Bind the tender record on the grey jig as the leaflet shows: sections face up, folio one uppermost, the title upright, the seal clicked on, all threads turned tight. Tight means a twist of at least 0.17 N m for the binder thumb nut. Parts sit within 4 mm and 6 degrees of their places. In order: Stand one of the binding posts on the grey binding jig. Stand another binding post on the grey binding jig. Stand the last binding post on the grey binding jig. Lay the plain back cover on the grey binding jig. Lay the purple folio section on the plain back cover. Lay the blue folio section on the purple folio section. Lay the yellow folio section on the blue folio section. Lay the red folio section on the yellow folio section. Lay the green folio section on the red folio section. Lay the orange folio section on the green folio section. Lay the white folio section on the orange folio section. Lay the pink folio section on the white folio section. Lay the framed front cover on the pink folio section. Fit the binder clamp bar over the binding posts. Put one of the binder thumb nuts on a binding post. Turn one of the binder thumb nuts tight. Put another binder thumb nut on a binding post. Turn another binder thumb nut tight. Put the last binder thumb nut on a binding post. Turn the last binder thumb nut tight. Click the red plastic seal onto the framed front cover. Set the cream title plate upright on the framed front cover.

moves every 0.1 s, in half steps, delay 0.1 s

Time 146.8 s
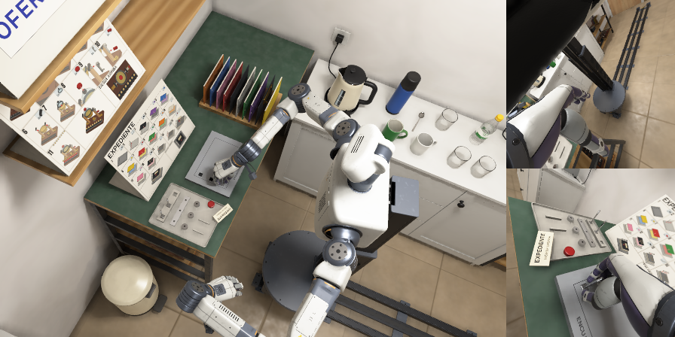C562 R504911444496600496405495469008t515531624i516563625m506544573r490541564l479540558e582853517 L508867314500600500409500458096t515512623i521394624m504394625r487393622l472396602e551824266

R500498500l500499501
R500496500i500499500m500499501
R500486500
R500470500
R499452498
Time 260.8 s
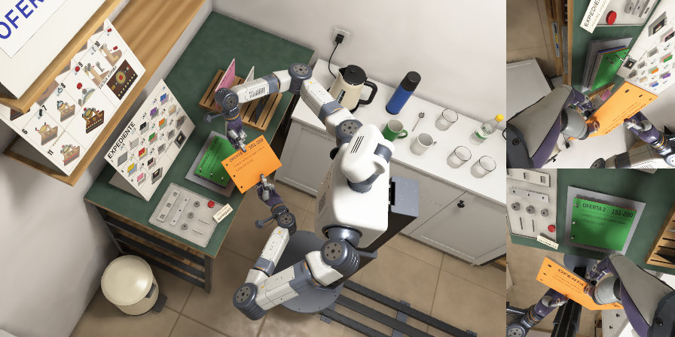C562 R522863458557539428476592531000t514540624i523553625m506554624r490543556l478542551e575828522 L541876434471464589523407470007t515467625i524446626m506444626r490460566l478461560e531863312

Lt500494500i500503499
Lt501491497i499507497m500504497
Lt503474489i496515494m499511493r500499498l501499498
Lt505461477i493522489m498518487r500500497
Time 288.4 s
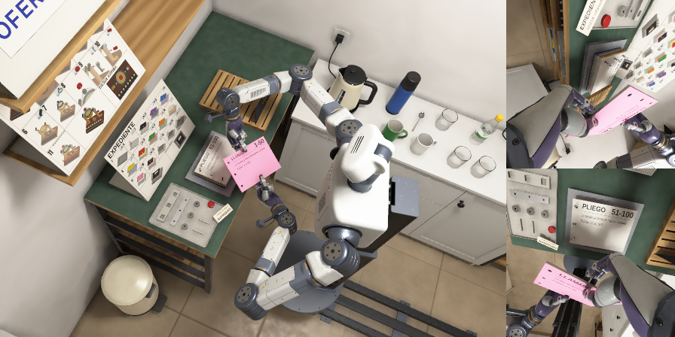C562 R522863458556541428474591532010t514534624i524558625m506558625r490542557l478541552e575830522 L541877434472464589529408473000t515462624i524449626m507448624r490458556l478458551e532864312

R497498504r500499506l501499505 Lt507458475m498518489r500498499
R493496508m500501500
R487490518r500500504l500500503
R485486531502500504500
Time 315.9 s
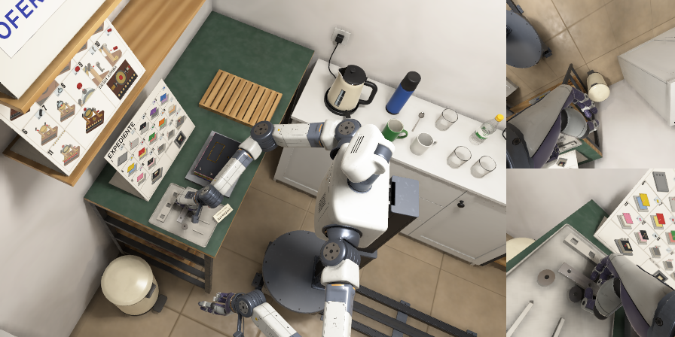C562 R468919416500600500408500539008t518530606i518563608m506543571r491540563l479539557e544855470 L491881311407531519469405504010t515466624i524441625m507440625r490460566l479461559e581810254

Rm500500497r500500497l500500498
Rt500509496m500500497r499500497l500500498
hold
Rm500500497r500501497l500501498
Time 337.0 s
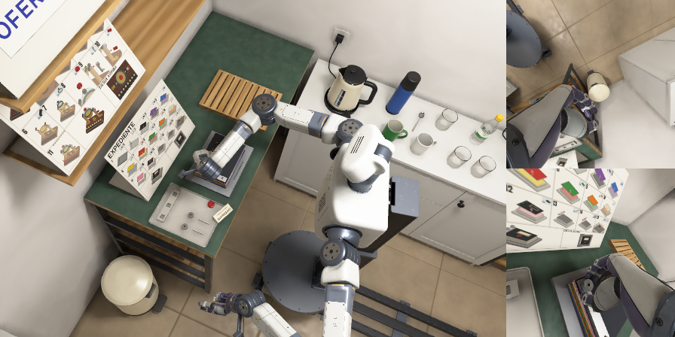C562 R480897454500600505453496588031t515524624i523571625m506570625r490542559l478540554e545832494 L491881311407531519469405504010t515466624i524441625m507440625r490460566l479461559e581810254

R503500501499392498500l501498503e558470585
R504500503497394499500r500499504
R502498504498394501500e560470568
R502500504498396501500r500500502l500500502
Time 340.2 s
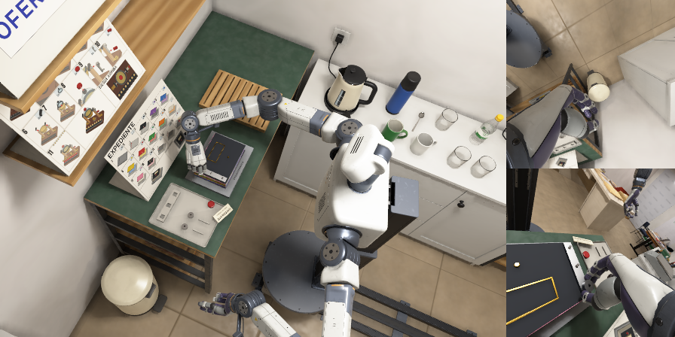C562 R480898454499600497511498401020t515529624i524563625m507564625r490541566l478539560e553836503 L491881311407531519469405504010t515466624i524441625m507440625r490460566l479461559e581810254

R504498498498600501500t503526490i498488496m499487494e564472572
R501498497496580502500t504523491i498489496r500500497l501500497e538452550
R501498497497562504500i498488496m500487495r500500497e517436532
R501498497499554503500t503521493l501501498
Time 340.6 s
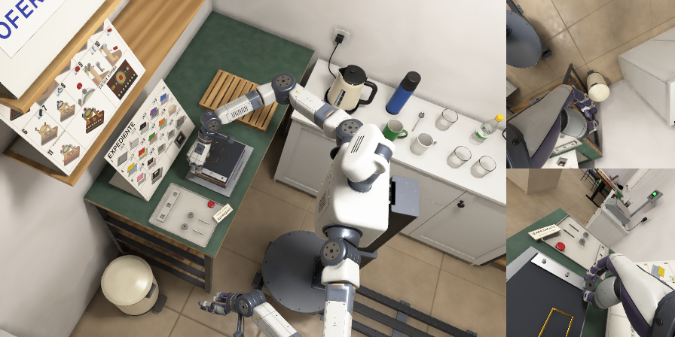C562 R480898454497600499452497412016t515532623i524562625m506563625r490540563l479539557e561831513 L491880311407531519469405504010t515466624i524441625m507440625r490460566l479461559e581810254

R502498499500554500500t502512497i498493498m500491497r500500497l500500498e503450510
R502498499500552500500t502511497i499494498m499493497l500500498e494450501
R502498499498550501500t502510497i499495499m499494498r500501497l500500498
R501498497498550501500r500501497l500501498
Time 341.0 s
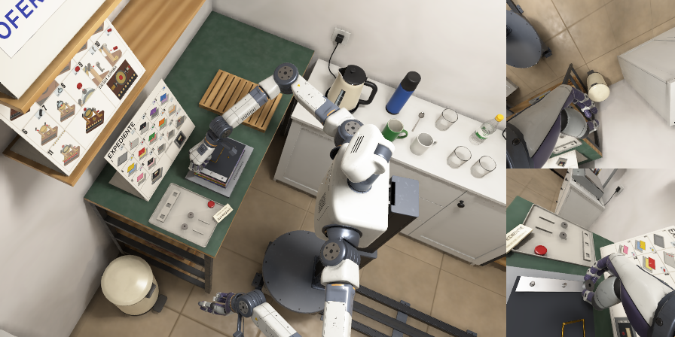C562 R480898454496600500421497438017t515531624i524562625m506563625r490540560l479539554e562819515 L491881311407531519469405504010t515466624i524441625m507440625r490460566l479461559e581810254

R499498498500552500500t502507498i499496499m500495498
R499500498500558500500t502509498i499495498m500493497r500501498l500501499
R499500498500576500500t503510497l500501499
R499498498500592500500r500501499e469530469
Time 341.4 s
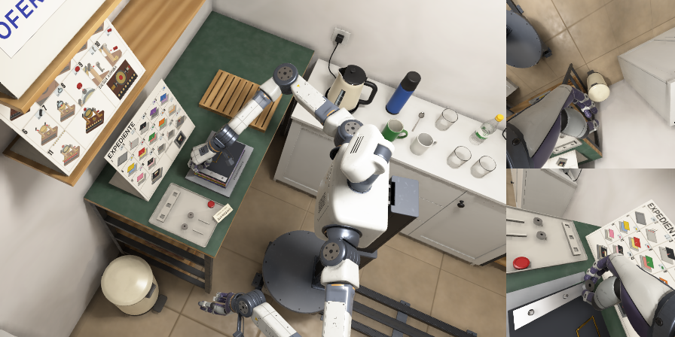C562 R480898454496600501404496473017t515531624i524562625m506563625r490541557l478541552e562822515 L491880311407531519469405504010t515466624i524441625m507440625r490460566l479461559e581810254

R498498496500604500500t503512496i499494498m500493497r500502499
R498498496501612502500t502513496i498493498m500492497
R498498496503616501500t502514496i498492498m500492497e435530419
R497498499502616499500m500491497
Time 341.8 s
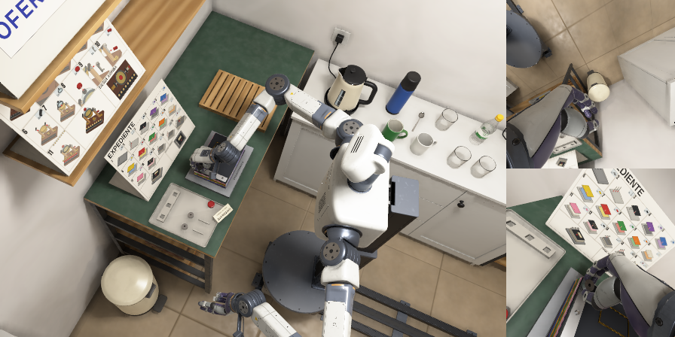C562 R480898454497600503411496546017t516531623i524562625m506563625r490543556l478541551e553829505 L491881311407531519469405504010t515466624i524441625m507440625r490460566l479461559e581810254

R499498498501616497500m500492497
R499498498501616497500t502513496i499493498m500493497e453528405
R501500497501606497500t502512497i499494498m500494497e454496411
R501500497502590499500t502511497i499495498e462480425
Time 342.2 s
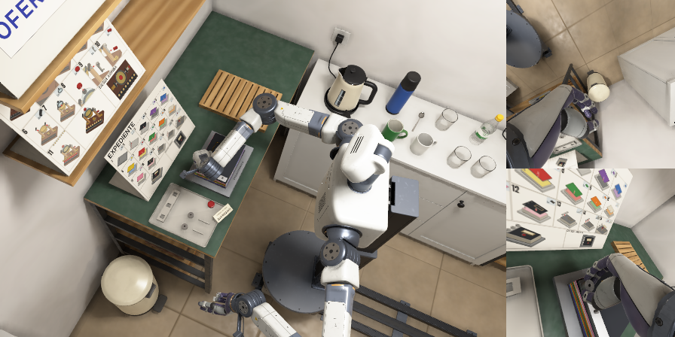C562 R480898454501600504487496599016t515531624i524562625m506562625r490543556l478541551e539835482 L491881311407531519469405504010t515466624i524441625m507440625r490460566l479461559e581810254

R502498499502556499500t502510498m500495498
Rt502509498
Ri499495499
R502498499499502498500t501506498i499496499m500496498
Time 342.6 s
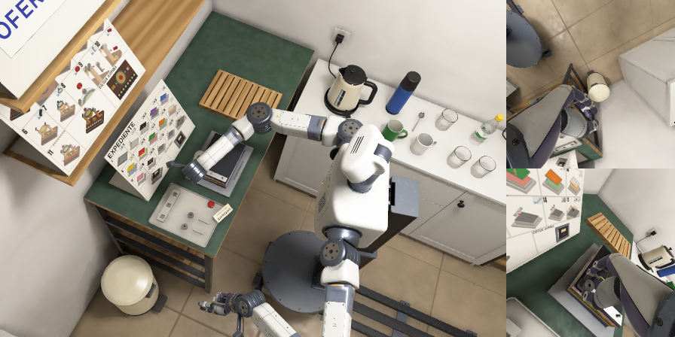C562 R480898454502600504520496598017t515531624i524562625m506563625r490543556l478541551e537833476 L491881311407531519469405504010t515466624i524441625m507440625r490460566l479461559e581810254

Ri499497499
Rt501506499m500496499r499500500
hold
Rt502508498i499495499m500495498
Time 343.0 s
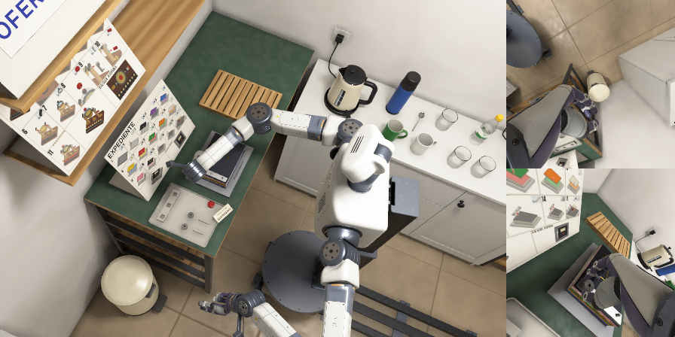C562 R480898454502600504521496598018t515530624i524562625m506563625r490543556l478541551e537834476 L491881311407531519469405504010t515466624i524441625m507440625r490460566l479461559e581810254

R502498499
Rt501506498i499496499m500496498
Rt501505499
Ri499497499r500499501l501500501
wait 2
R502496499500496500500t500503499i500498499m500498499
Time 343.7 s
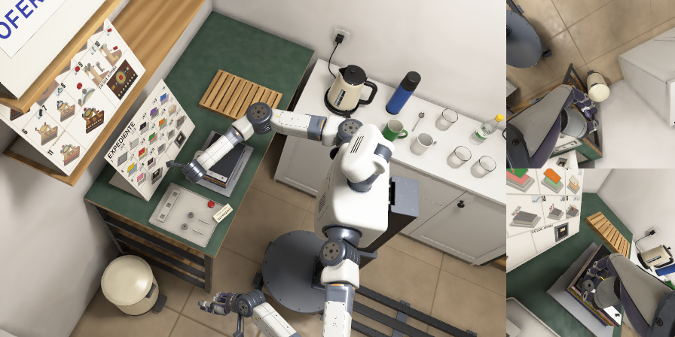C562 R480898453502600504521496598018t515530624i523562625m506563625r490542557l478541552e537834476 L491881311407531519469405504010t515466624i524441625m507440625r490460566l479461559e581810254

R501496497500484500500t500501500i500499500m500499500l500500499e499480510
R502496499500448500500t500498500i500502500m500502500e507464537
R502496499500412500500t500496500i500504500m500504500
R503498501500394500500t500493500i500507500m500506500r500500501l500500501e532462580
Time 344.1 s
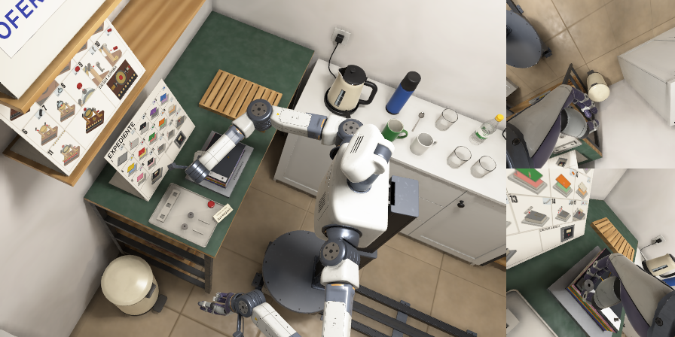C562 R480898453502600504502496600020t516529624i524564626m506564626r490542557l478541551e537830480 L491881311407531519469405504010t515466624i524441625m507440625r490460566l479461559e581810254

R504500503499386498500t500495500r500500502l500499503
R504500503499386498500i500503500r500498506
R503500501500386500500l501498505
R501500502498386501500r500500504l501500503
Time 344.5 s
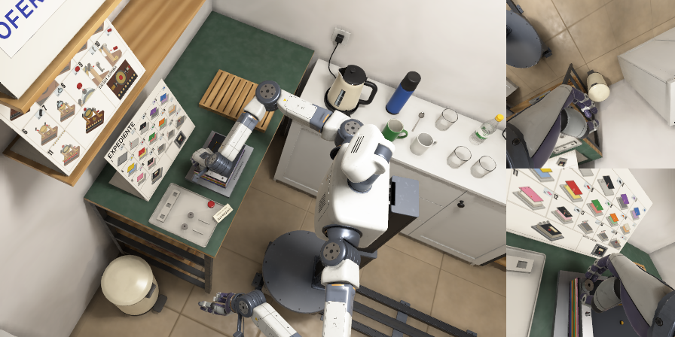C562 R480897453499600505421496561032t516523624i524570626m506570626r490541561l478540554e549822502 L491881311407531519469405504010t515466624i524441625m507440625r490460566l479461559e581810254

R502500504497386499500r500500502l500500503e563474570
R502500504498398501500r500500502l500500502
R501500502498410501500r500500502l501499503e530464529
R499500503497424499500r500500502l501500501
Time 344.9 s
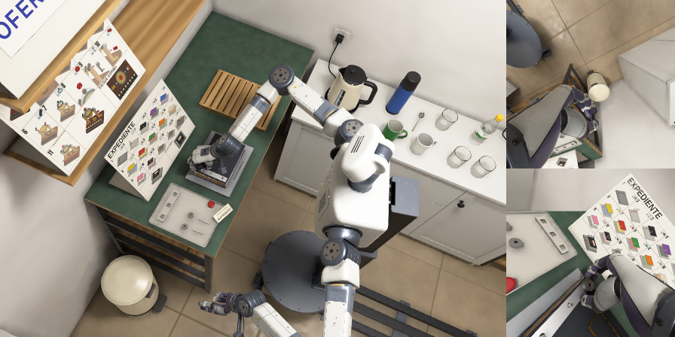C562 R481897453497600503400497494032t515523624i524570626m506570626r490541564l478540558e558817512 L491880311407531519470405504010t515466624i524441625m507440625r490460566l479461559e581810254

R495498503498442501500l501500501
R495498503498458501500
R496498502500464500500
R495498503500464500500e500508500
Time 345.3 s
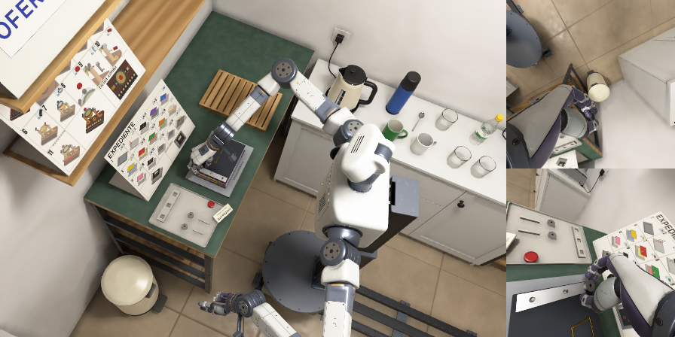C562 R481897454496600500415497447032t515523624i524570626m506570626r490541566l479539559e558808512 L491881311407531519469405504010t515466624i524441625m507440625r490460566l479461559e581810254

R497500504500464500500
R501502502500462500500e518568515
R500500500500450500500e516586509
R499500503500438500500e510590497
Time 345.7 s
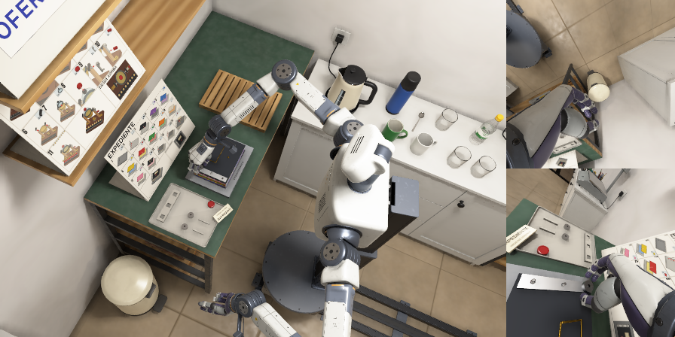C562 R480897454496600500434497425032t515523624i524570626m506570626r490541566l479539559e561821514 L491881311407531519469405504010t515466624i524441625m507440625r490460566l479461559e581810254

R499498503498434501500e494576481
R498504501499422498500e473564458
R496502502502406499500
R497500499500398500500
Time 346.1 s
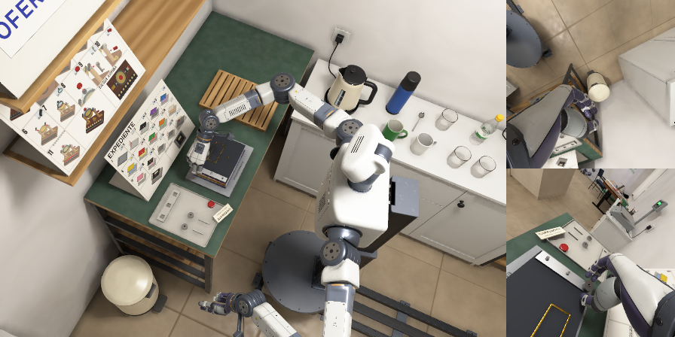C562 R480897454497600497474497404032t515523624i524570626m506570626r490541566l479539559e558832509 L491880311407531519469405504010t515466624i524441625m507440625r490460566l479461559e581810254

R496498497500404500500
R496498497502428499500
R499498498502462499500
R501498502
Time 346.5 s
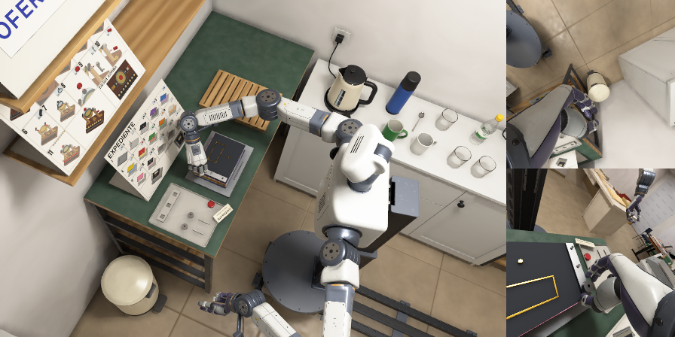C562 R480897454500600495539496408032t515523624i524570626m506570626r490541566l479539559e545835492 L491881311407531519469405504010t515466624i524441625m507440625r490460566l479461559e581810254

hold
hold
hold
hold
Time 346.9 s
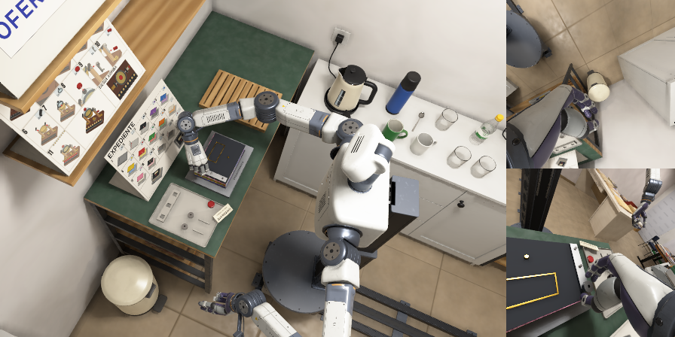C562 R480897454500600496543496410032t515523624i524570626m506570626r490541566l479539559e543834490 L491880311407531519469405504010t515466624i524441625m507440625r490460566l479461559e581810254

R497502499
R496504502
R498502501
hold
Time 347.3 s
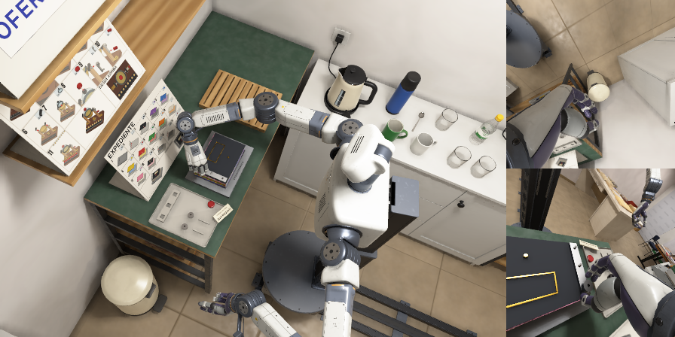C562 R480898454500600496543496410032t515523624i524570626m506570626r490541566l479539559e543835489 L491881311407531519469405504010t515466624i524441625m507440625r490460566l479461559e581810254

hold
R503498501t500505500i500495500m501495500
hold
R503500501i500494500m500494500
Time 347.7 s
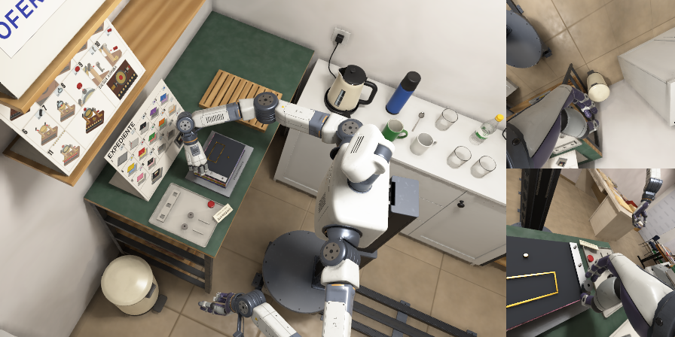C562 R480897454500600496543496410030t516524624i524569626m506569626r490541566l479539559e543834490 L491881311407531519469405504010t515466624i524441625m507440625r490460566l479461559e581810254

R503500501500504500500t499504500i500496500
R500502500500522500500t500504499i500497499m500497499e514498526
R500502500500544500500t501516495i499492497m500492496r500500497l500500498
R503502501501572502500t502521493i498490496m499489495
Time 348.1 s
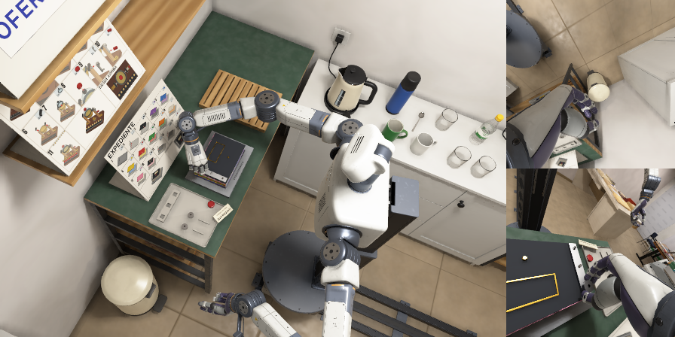C562 R480897454500600496537497407020t515529624i524563625m506564626r490541566l479539559e545834492 L491881311407531519469405504010t515466624i524441625m507440625r490460566l479461559e581810254

R503502501501594502500m499490496r500500497l501500497e574494590
R504500500498598501500t504521493i498490497m499490496r500500497
R503500501498590501500t504522492i498489497m500490496l501501498e553468560
R502500499498580501500t504520493r500500497l500500498
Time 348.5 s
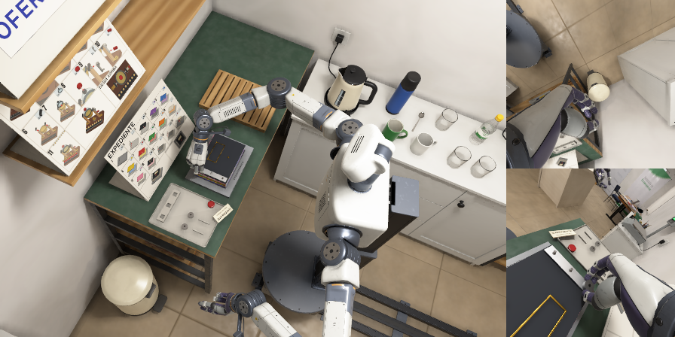C562 R481898454498600498476498403016t514531624i523562625m505562625r490541562l479539556e558833509 L491880311407531519470405504010t515466624i524441625m507440625r490460566l479461559e581810254

R502500499499568503500t503518494i499489497m500491497l500500498
R502500499499558503500t502517495i499490497m500492497r500501497l500500498
R502500499500552500500t502515495i499492497m500493497l500501498e499456507
R502502499500552500500t502511497i499494498m500495498r500501497l500501498
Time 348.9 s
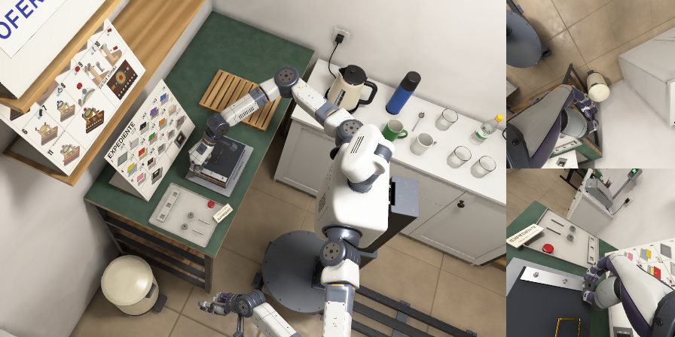C562 R481898454496600499431497428016t515531624i524562625m506562625r490541559l479540554e564826516 L491881311407531519469405504010t515466624i524441625m507440625r490460566l479461559e581810254

R501502497500554500500t502509497i499495498m500495498
R501500497500556500500r500501498l500501499
R502500499500558500500i498494498l500501499
R500502500503566501500t502513496i498492498m500493497r500501499
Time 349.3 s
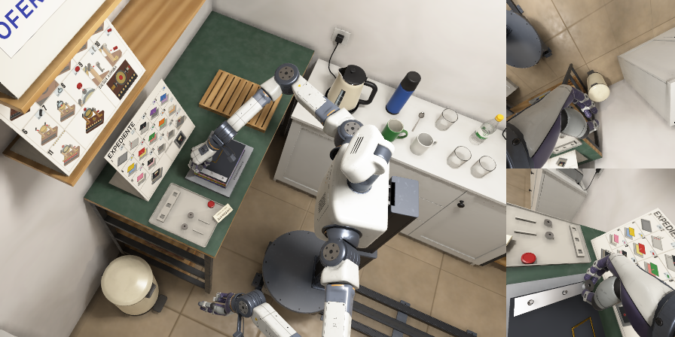C562 R481898454496600500408497461017t515531624i524563625m506563625r490542557l478541552e563822516 L491881311407531519469405504010t515466624i524441625m507440625r490460566l479461559e581811254

R499502498503586501500t502515495i498490497m500491496e473532471
R498500496500604500500t502517495
R498500496500610500500e443532438
R499500498503612501500
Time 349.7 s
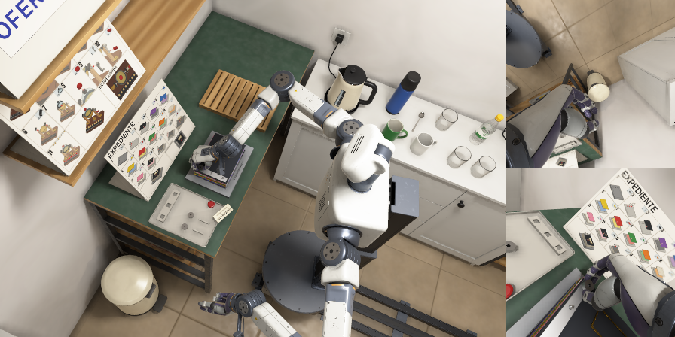C562 R481898454497600502402496521017t515531623i523563625m506563625r490543556l478542551e558829510 L491880311407531519469405504010t515466624i524441625m507440625r490460566l479461559e581810254

R497500499504612500500t502516495m500492497e437530414
R497500499502610499500
R499500498502612499500t502515495i499491497m500493497e449528407
R499502498501606497500t502514495e451506410
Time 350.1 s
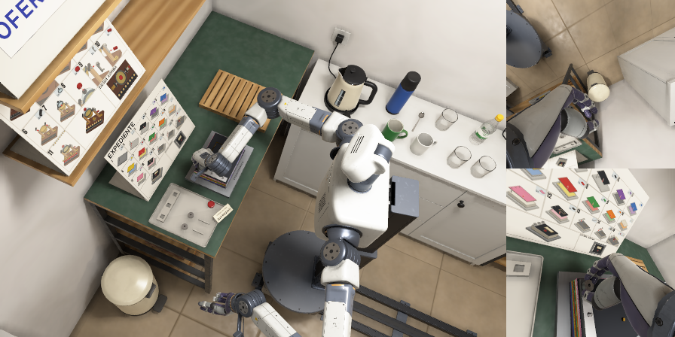C562 R480898454499600503459497591017t515531624i523563625m506563625r490543556l478542551e544838489 L491881311407531519469405504010t515466624i524441625m507440625r490460566l479461559e581810254

R499502498501594497500t502514496e455478422
R500500500502572499500e466470441
R500498500502538499500t503515495
hold
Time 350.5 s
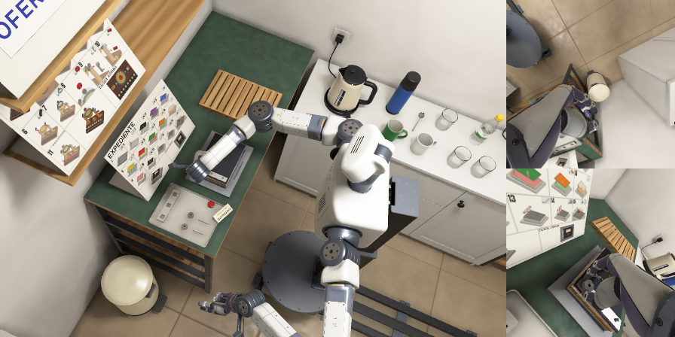C562 R480898453501600503516496599017t515531624i524562625m506562624r490543556l478542551e537834478 L491881311407531519469405504010t515466624i524441625m507440625r490460566l479461559e581810254

hold
R502500499
Rt501509498i499495499m500496499
R500498500500494500500t500501500i500499500m500499500
